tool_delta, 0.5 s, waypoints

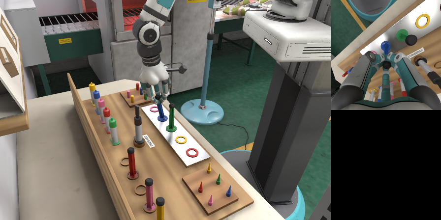R -18 470 759, 14 99 8, -87 16 -46, 7, tips 0 -10 145, 7 -3 144, 7 10 146, -7 10 146, -7 -3 144. Base. Camera 588, 1 56 83, 100 -1 0

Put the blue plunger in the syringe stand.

R500484504480500500502t500518488i491511492m486479482r514476479l509511493 B500500500
